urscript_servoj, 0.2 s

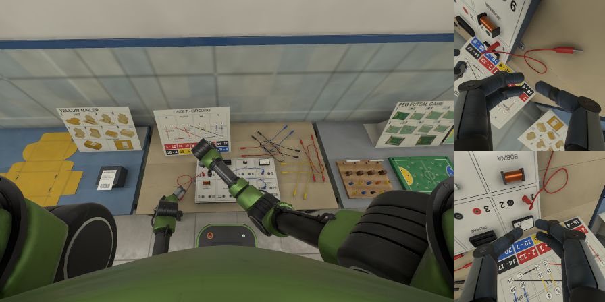R joints -42 15 76 -20 -99 -44, 470 105 142, 17 33 -93, 2 94 34, 19, tips 0 -19 145, 12 18 146, -12 18 147. L joints 5 -35 108 -24 -55 -37, 337 253 99, 70 -15 -70, -38 74 -55, 16, tips 0 17 130, 12 -16 131, -12 -16 131. Torso joints 816. Base. Head 0 62. Camera 95 1 1004, 47 0 -88, 0 -100 0
servoj([-0.7308, 0.2605, 1.3235, -0.3463, -1.7311, -0.7659]) # right
rq_move(216) # right
set_thumb([0.000, -0.019, 0.145]) # right
set_index([0.012, 0.018, 0.146]) # right
set_middle([-0.012, 0.018, 0.147]) # right
servoj([0.0956, -0.6195, 1.8852, -0.4213, -0.9590, -0.6432]) # left
rq_move(223) # left
set_thumb([0.000, 0.017, 0.130]) # left
set_index([0.012, -0.016, 0.131]) # left
set_middle([-0.012, -0.016, 0.131]) # left
set_torso([0.816])
set_base([0.000, 0.000, 0.0000])
set_head([-0.0003, 1.0821])

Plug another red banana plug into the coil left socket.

rq_move(215) # right
servoj([0.0776, -0.5646, 1.8582, -0.5177, -0.9960, -0.9908]) # left
set_middle([-0.012, -0.015, 0.131]) # left
set_base([0.000, 0.000, 0.0002])
